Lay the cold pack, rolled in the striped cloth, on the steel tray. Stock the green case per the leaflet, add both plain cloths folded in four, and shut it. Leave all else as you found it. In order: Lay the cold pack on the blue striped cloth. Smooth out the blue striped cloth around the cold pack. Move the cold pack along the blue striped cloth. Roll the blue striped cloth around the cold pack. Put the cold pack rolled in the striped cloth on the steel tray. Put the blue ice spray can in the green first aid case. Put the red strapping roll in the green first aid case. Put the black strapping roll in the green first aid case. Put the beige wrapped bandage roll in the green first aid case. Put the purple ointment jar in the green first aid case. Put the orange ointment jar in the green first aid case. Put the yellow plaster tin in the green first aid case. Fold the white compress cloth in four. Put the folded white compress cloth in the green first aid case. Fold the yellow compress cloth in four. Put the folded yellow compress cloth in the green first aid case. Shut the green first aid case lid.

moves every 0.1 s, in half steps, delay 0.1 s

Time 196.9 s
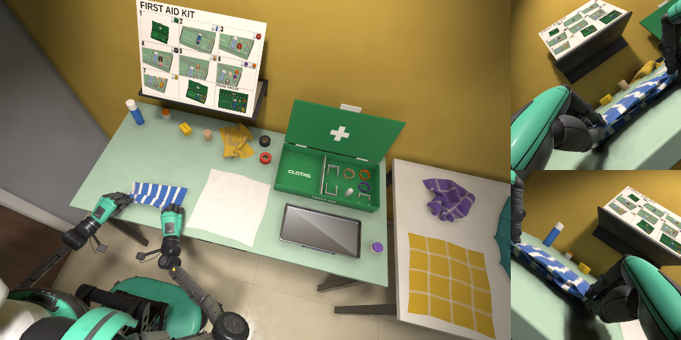C560 R428746342491566574493425566000t515539625i523550626m504549626r488547622l472549609e492699237 L385746350541567562463574444000t515459625i522447626m502453625r488453622l473452610e305725240

L500500500
hold
hold
R499500498t503529487i496483492m500492495r500501500l500501500 L499500496t503472487i497519492m503507496r500499500l499499500
R500500494t502517492i498492496m500499497r499506500l499505501 L498500494498500501500t502484493i498510496m502500498r499493501l499494500
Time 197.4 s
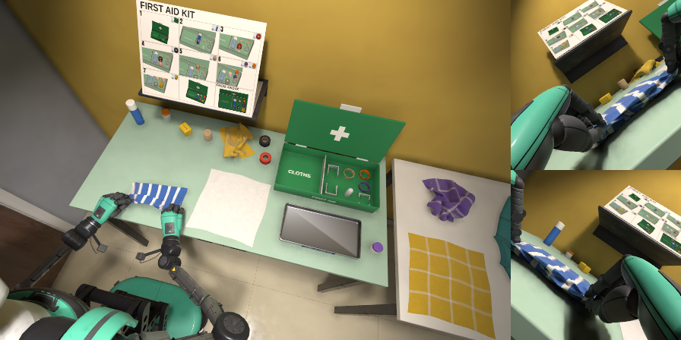C560 R428746342491567574493426566000t515539625i523550626m504549626r488547622l472549609e492699237 L385746350541567562463574444000t515459625i522447626m502453625r488453622l473452610e306725240

R499502485497500499500t500501498i499507500m500508499r500510500l499510501 L496502489t500501499i499497499m500491500r500489500l500491500
R498502480496500499500t500492500i498511500m501512500r500513500l500516501 L492502484496500501500t499509500i499492499m500488500r500487500l499487501
R498500480496500499500t500490500i499513500m500512500r500510500l501510500 L491502480497500503500t499511500i499489500m500488500r500490500l500492500
R498500480496500499500t500491501i498507499m500507500l501505499 L492500482497500503500t499510501i499492499r500495500l501495499
